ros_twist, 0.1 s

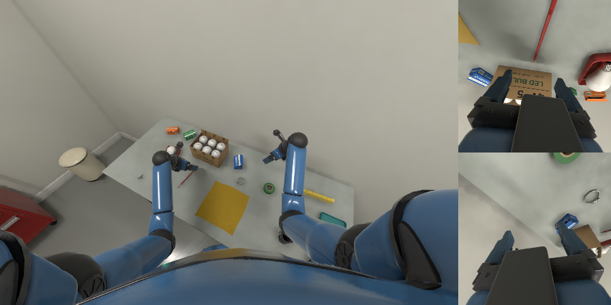R 564 -284 144, 33 18 -93, -54 84 -3, 94. L 582 182 97, 40 -30 -86, 58 82 -1, 90. Base. Camera 104 -5 832, 59 -5 -80, -9 -100 0

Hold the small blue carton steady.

right_twist: {linear: {x: 0.044, y: 0.065, z: 0.005}, angular: {x: -0.04, y: -0.05, z: 1.37}}
right_gripper: {position: 0.054}
left_twist: {linear: {x: -0.062, y: -0.187, z: 0.127}, angular: {x: 0.90, y: -0.35, z: -1.18}}
left_gripper: {position: 0.072}
cmd_vel: {linear: {x: 0.000, y: 0.000}, angular: {z: 0.00}}
